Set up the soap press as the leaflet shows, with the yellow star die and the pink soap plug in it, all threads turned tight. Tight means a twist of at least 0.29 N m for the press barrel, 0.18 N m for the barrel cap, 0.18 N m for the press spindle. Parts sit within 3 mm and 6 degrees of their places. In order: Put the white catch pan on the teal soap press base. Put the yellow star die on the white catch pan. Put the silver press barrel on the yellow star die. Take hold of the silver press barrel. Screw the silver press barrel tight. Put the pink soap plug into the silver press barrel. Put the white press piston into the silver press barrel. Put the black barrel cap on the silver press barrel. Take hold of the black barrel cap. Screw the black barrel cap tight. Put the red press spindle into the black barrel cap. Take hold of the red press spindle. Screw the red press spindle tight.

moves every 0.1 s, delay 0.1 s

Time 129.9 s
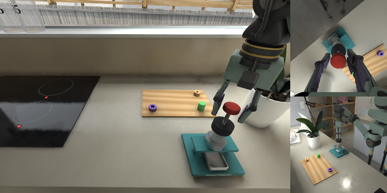C537 R558564316500600500415500552049e589543241 E516537

R500500501500449500500e502504505
R500500500500468500500
R500500499500488500500
hold
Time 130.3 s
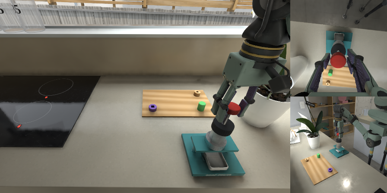C537 R558564316500600500401500487049e590546243 E516537

R500500500500500500460
R500500500500500500460
R500500500500500500460
R500500500500500500460
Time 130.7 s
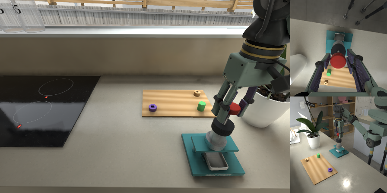C537 R558564316500600500401500485044e590546243 E516537

R499500500500500500463
R499500500
hold
hold
